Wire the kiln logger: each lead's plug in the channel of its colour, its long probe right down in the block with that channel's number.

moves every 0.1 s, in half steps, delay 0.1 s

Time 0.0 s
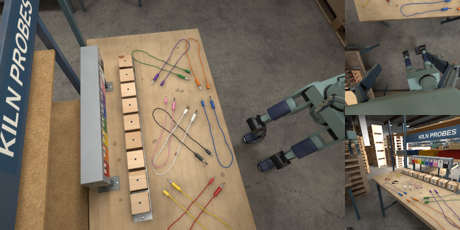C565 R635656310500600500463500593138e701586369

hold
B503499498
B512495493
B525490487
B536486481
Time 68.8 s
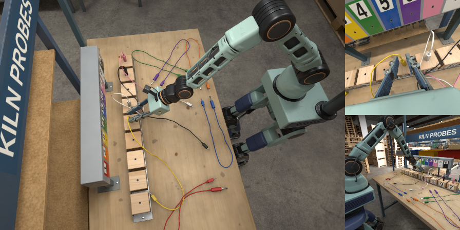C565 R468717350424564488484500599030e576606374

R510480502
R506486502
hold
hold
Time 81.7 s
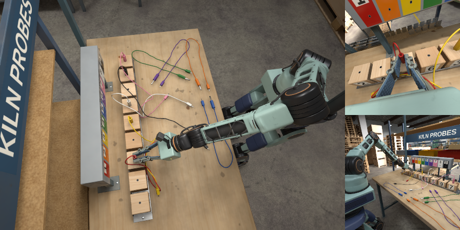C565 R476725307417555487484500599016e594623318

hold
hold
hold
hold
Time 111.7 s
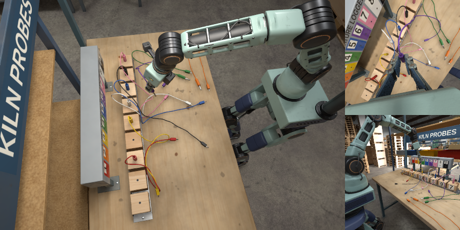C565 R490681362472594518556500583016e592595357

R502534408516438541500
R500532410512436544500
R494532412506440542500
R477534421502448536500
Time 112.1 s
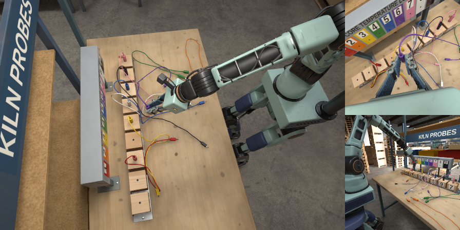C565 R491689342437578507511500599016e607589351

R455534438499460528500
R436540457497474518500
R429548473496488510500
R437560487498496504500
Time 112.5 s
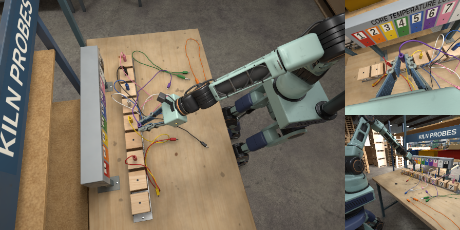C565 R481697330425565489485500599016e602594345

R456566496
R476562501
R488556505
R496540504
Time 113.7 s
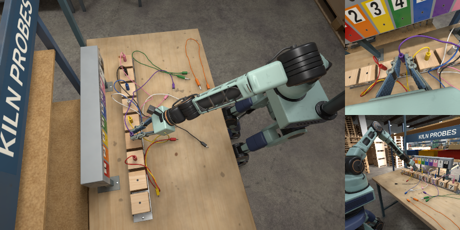C565 R473715328424564488484500599016e588609337

R500508500
R500510500
R500512500
R500514500
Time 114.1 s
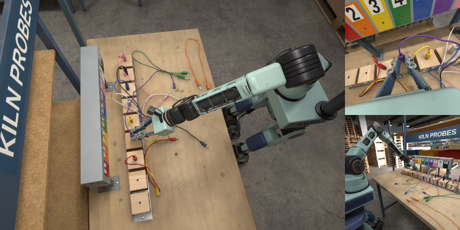C565 R473717328424564488484500599016e588610337

R500514500
R500510500
R500506500
hold
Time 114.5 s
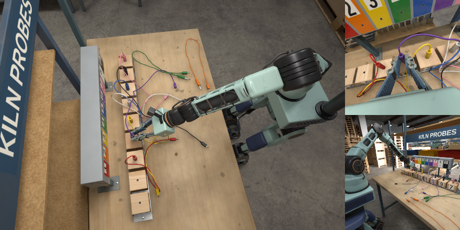C565 R473719328424564488484500599016e587612336

hold
hold
R500514500
R498528500
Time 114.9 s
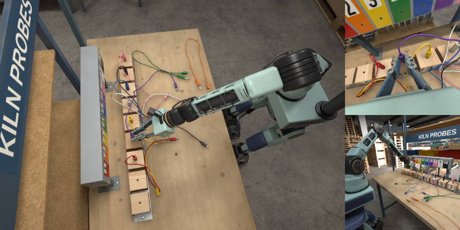C565 R473720328424564488484500599016e587612335

R496540498
R494544498
R496546498
R496538498
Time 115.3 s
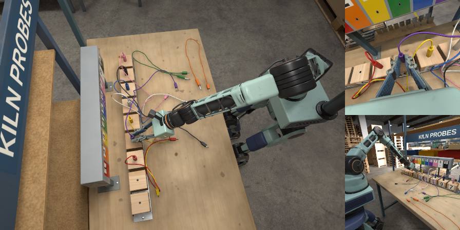C565 R472725328423563488484500599016e585616333

R498528498
hold
hold
R500512500
R504496500
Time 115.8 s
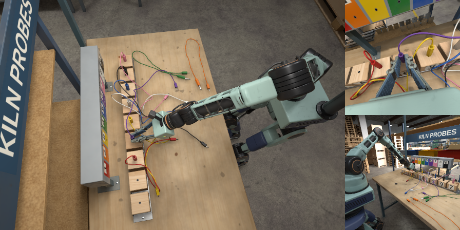C565 R472725328423562488484500599016e584618332

R504494500
R504494500
hold
R504494500
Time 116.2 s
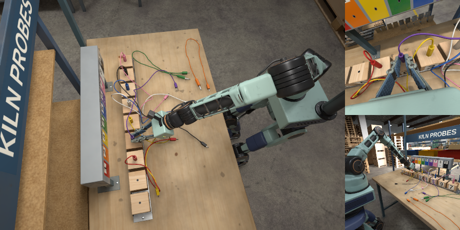C565 R472725328424564488484500599016e585616333

hold
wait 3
R504494500498500500510
R506492500
R512488501500500500511
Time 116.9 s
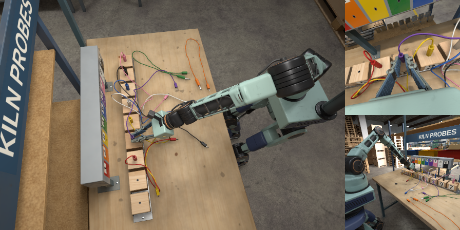C565 R472725328424564488484500599018e585616333

R518486503
R530478505500500500503e528474499
R546464508e542460500
R560444509e556444510
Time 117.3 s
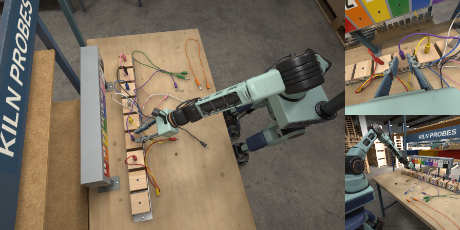C565 R478721329424564488484500599030e588612333

R569432513500500498500e569430523
R571428527502502492500
R566432543503504486500
R552446556503508480500
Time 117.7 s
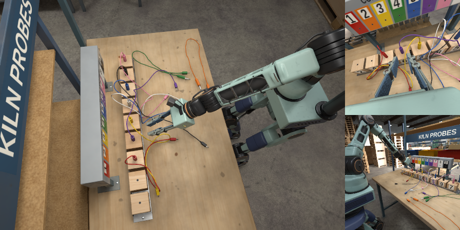C565 R493706334426567489485500599030e602598339

R533468561503508476500
R519480561503508476500
R515480563503510476500
R517482575503512470500e493486580
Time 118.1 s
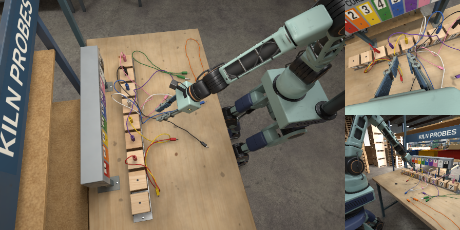C565 R500700345436577494490500600030e607586360

R518486587500512464500e489494567
R518490597500512458500
R521494609500514454500
R523506615498516450500
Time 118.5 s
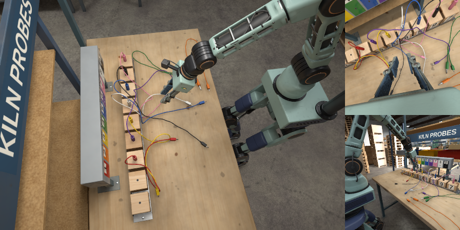C565 R504696366461592500501500600030e605585375

R521524617496518448500
R519542615494518448500
R519558611494518450500
R521568609494518450500
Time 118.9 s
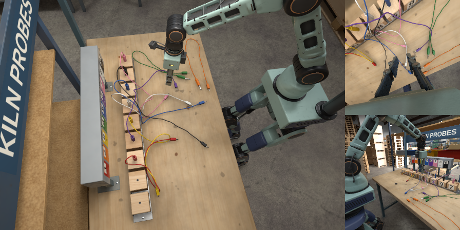C565 R509702391499600499514501599030e591593384

R521574609492518450500
R521576605490518452500
R520576597490516456500
R518572583490514464500
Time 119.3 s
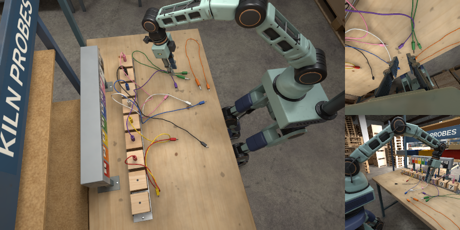C565 R513718414534593490527501596030e569617398

R513568566491510472500
R510560546495506480500
R505544524498504490500
R500528508500502496500
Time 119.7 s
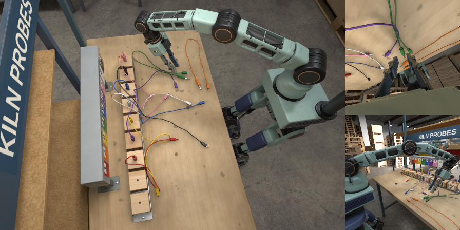C565 R515732427551584481534500594030e559647410

R500512502
hold
hold
hold
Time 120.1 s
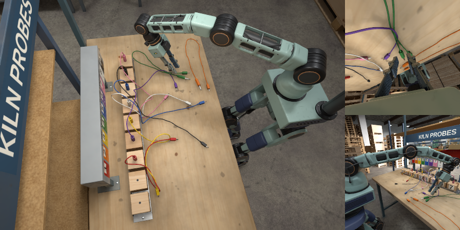C565 R516734427552584481534500594030e559653411

hold
hold
R504504498500498500500
R510510494500498500495
R518516489500498500500
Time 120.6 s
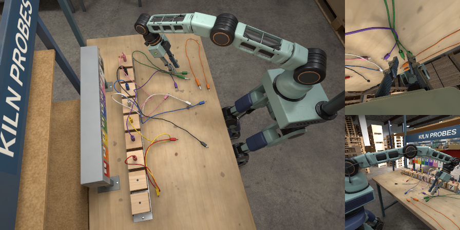C565 R516735427552584481534500594030e559652411

R521520485500496500495
R521524485
R519528487500496500500
R516530491
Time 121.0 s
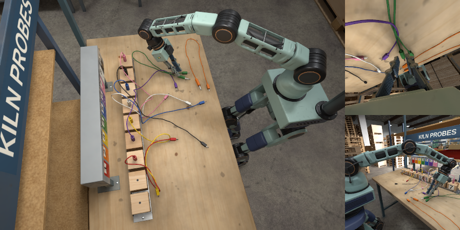C565 R519738425552584482532500595023e559646409

R510532494
R506524498
R502514500
hold
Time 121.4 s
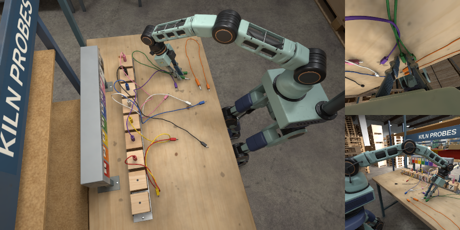C565 R522745423552584483530500595023e559646408

hold
R500506502500500500490
R500506502500500500490
R500506502500500502490
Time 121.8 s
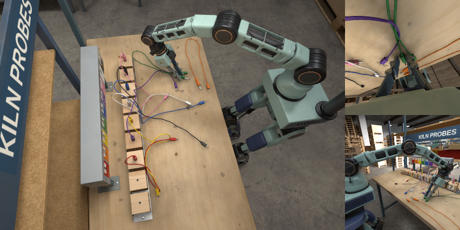C565 R522745423552584483530500595021e559647408

R500504500500500502482
hold
hold
hold
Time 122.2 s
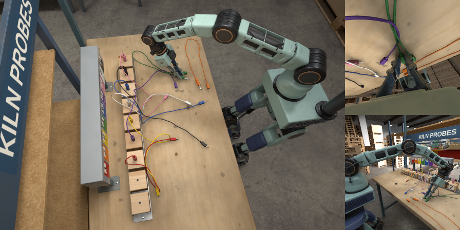C565 R523745423552584483530500595016e559646408

hold
R500492498
R502476494500500502500
R511460478502498506500
R524452461505496512500
R539456438507494520500
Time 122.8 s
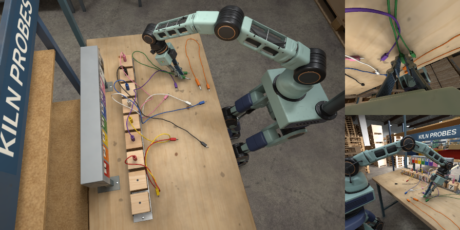C565 R524741421550585484530500595016e561639406

R549462420507492526500
R556468404507490530500
R557472389507488534500
R547472382508488536500
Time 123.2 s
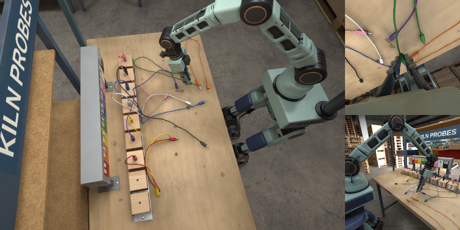C565 R533732405533594491524500597016e574609395

R531466379508490536500
R511460375505490534500
R497458374505488534500
R491456374504488536500
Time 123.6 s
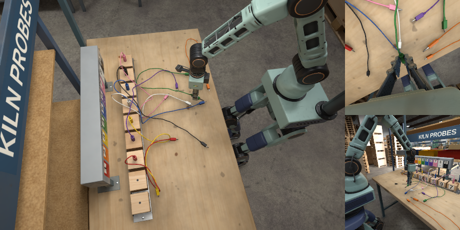C565 R540726382510600499517500599016e595590380

R489456374504490536500
R485456377502490536500
R479458379502488536500
R467458383502488538500
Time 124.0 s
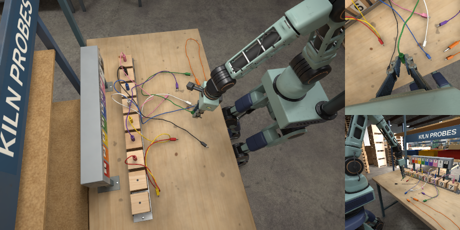C565 R538715351479598502508500600016e610583368

R453460386500488538500
R439462391500490538500
R430464399500490538500
R424464401498488538500
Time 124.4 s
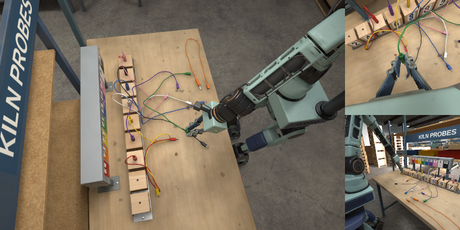C565 R528707327453588500499500600016e617584356

R422464401498488538500
R420466403498490538500
R418464403496490538500
R410468410496490536500
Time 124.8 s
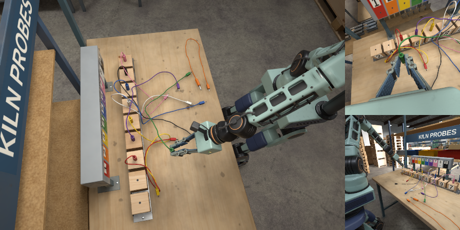C565 R512700305431573494491500600016e622592334

R405478424497492530500
R402502446497494520500
R405526468499498512500
R423548483498498506500
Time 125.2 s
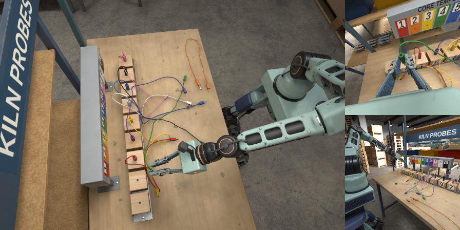C565 R493695288419557487485500599016e623611312

R448566494e466588457
R470568503
R486564505
R494548504
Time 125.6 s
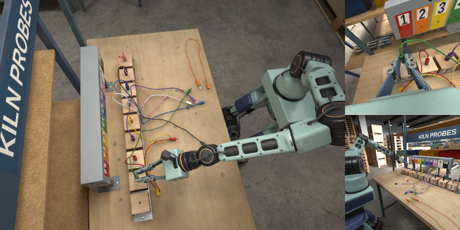C565 R481706285418555486483501599016e615628304

R498532504
R498516504
hold
hold
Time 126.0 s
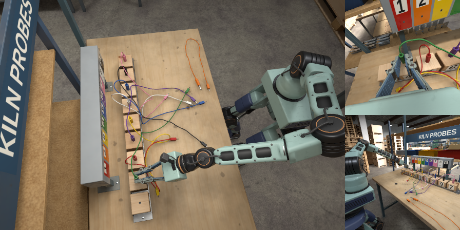C565 R480715285417554486484500599016e615636300

R500500502
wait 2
R500502500
R500504500
R500508500
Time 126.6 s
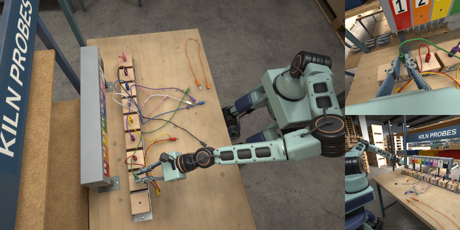C565 R480715285417554486484501599016e615636300

R500510502
R500514502
R500516500
R500514500
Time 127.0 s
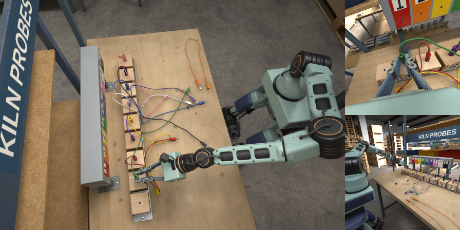C565 R480717285417555486484500599016e615639299

R500512500
R500506500502500500500
hold
hold
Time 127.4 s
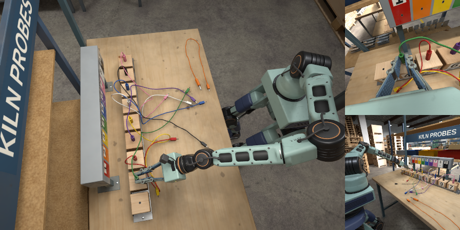C565 R480720285417554486484500599016e615641298

R500514502
R498528502
R496542500
R496552500
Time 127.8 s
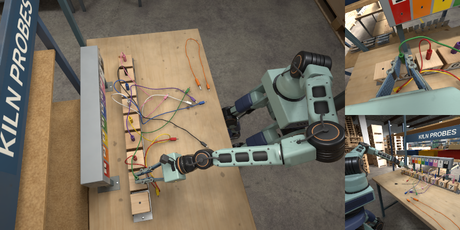C565 R480721285417554486483500599016e615644298

R498550502
R496544502
R496532502
R496532502
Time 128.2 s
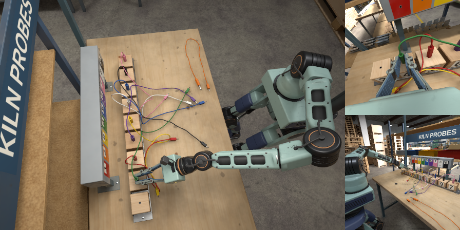C565 R479725285416552486484500599016e616650296

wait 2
R498524502
R500514504e494488504
R502504504
R504498504
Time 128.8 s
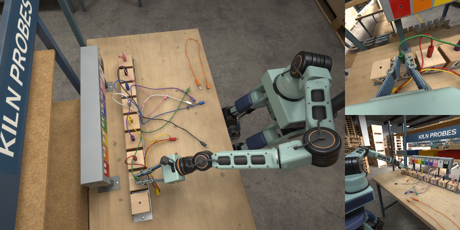C565 R479725285416552486484500599016e616650296

R504496504
hold
hold
hold
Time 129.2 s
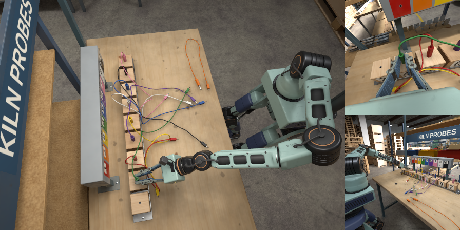C565 R480725285417554486483500599016e615647297

hold
R504494504500502500510
R506494504500502500504
R516486505500500500513
R530480505
R546464506502500500510
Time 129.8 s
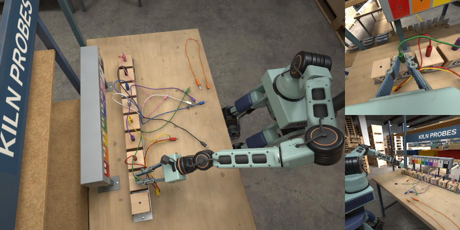C565 R481723286417554486484500599020e617646296

R564442507
R573428511
R575424513e573420521
R563432511e561430525
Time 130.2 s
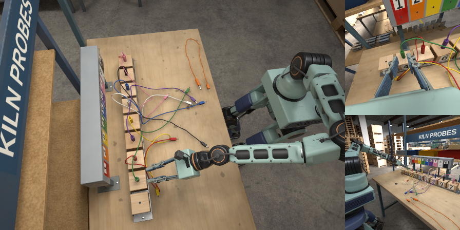C565 R494712287417554486483500599030e630634297

R546450506
R526472503
R508488502
hold
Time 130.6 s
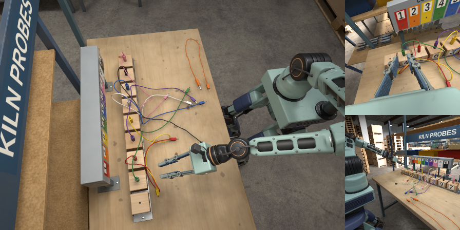C565 R504701289417554486484500599030e640623302

hold
hold
B504501501
B516503502
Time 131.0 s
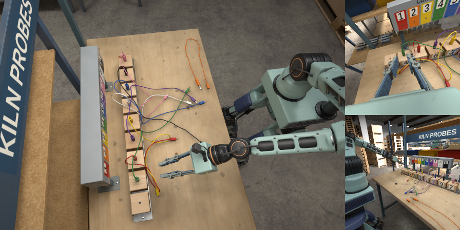C565 R505701289417554487484500599030e640622302

B529504503
B535505504
B529504504
hold
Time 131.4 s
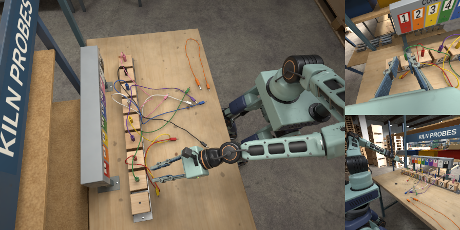C565 R495701285417555486483500599030e631622299

R504498500
hold
hold
hold
